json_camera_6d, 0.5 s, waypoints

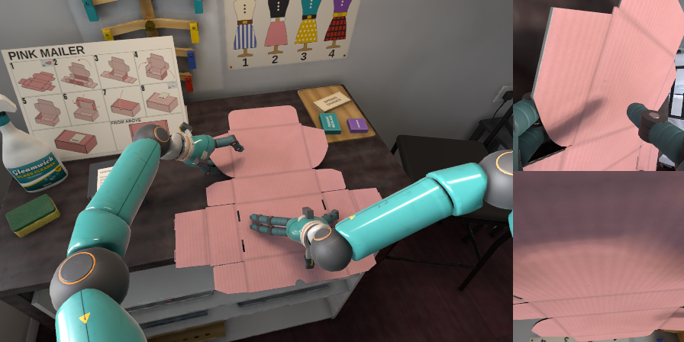R 91 111 773, -16 -11 98, -98 9 -16, 126, tips 0 -102 125, 12 102 129, -12 100 130. L -69 -38 817, 60 9 79, 68 -58 -45, 52, tips 0 35 145, 12 -34 146, -12 -35 147. Base. Camera 662, 1 -66 -75
{"right": {"position": [0.091, 0.111, 0.773], "rotation": [0.072, 0.990, 0.122, -0.984, 0.090, -0.155], "gripper": 0.126, "thumb": [0.000, -0.102, 0.125], "index": [0.012, 0.102, 0.129], "middle": [-0.012, 0.100, 0.130]}, "left": {"position": [-0.069, -0.038, 0.817], "rotation": [-0.417, -0.812, 0.409, 0.680, -0.577, -0.452], "gripper": 0.052, "thumb": [0.000, 0.035, 0.145], "index": [0.012, -0.034, 0.146], "middle": [-0.012, -0.035, 0.147]}, "base": [0.000, 0.000, 0.000]}

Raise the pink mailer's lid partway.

{"right": {"position": [0.091, 0.116, 0.778], "rotation": [0.083, 0.990, 0.118, -0.983, 0.101, -0.152], "gripper": 0.126, "thumb": [0.000, -0.099, 0.128], "index": [0.012, 0.101, 0.130], "middle": [-0.012, 0.101, 0.129]}, "left": {"position": [-0.048, -0.039, 0.796], "rotation": [-0.127, -0.954, 0.272, 0.747, -0.272, -0.606], "gripper": 0.038, "thumb": [0.000, 0.035, 0.145], "index": [0.012, -0.032, 0.147], "middle": [-0.012, -0.030, 0.146]}, "base": [0.000, 0.000, 0.000]}
